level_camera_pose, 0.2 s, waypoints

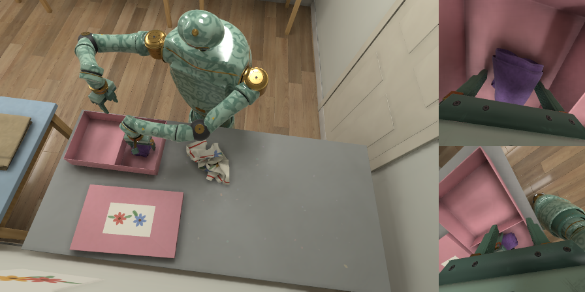R -454 931 632, -2 100 -1, 42 2 91, 59. L -327 1090 501, 0 100 0, -99 0 12, 100. Base. Camera 1112, 4 90 43, 100 -5 0
R386733408498600499542502591059 L418773375500600500401500512100 B500500500

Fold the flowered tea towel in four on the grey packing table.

R387733408 L418767375500600500401500512100
